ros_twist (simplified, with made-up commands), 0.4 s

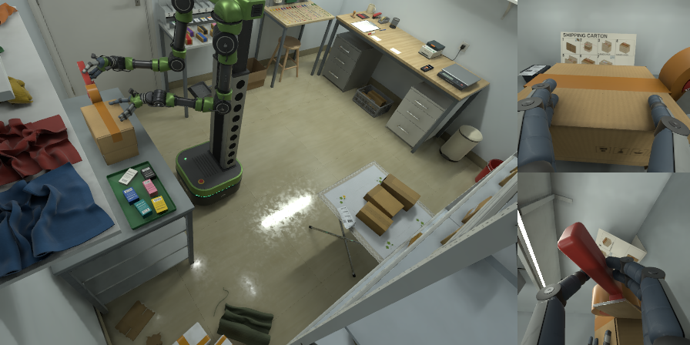R 647 -286 290, 93 34 -13, 0 -36 -93, 17, tips 0 -20 145, 12 10 143, -12 18 146. L 589 -5 227, 97 6 -22, 4 -100 -7, 126, tips 0 75 145, 12 -74 147, -12 -74 147. Base. Camera 809 1331 1333, -46 -43 -77, -81 57 16

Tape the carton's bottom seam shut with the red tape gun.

right_twist: {linear: {x: -0.001, y: 0.030, z: 0.098}, angular: {x: -0.57, y: -0.01, z: -0.01}}
right_gripper: {position: 0.002}
right_thumb: {thumb_x: 0.000, thumb_y: 0.000, thumb_z: 0.000}
right_index: {index_x: 0.000, index_y: 0.000, index_z: 0.000}
right_middle: {middle_x: 0.000, middle_y: 0.000, middle_z: 0.000}
left_twist: {linear: {x: 0.000, y: 0.000, z: 0.000}, angular: {x: 0.00, y: 0.00, z: 0.00}}
left_gripper: {position: 0.126}
left_thumb: {thumb_x: 0.000, thumb_y: 0.000, thumb_z: 0.000}
left_index: {index_x: 0.000, index_y: 0.000, index_z: 0.000}
left_middle: {middle_x: 0.000, middle_y: -0.002, middle_z: 0.003}
cmd_vel: {linear: {x: 0.000, y: 0.000}, angular: {z: 0.000}}
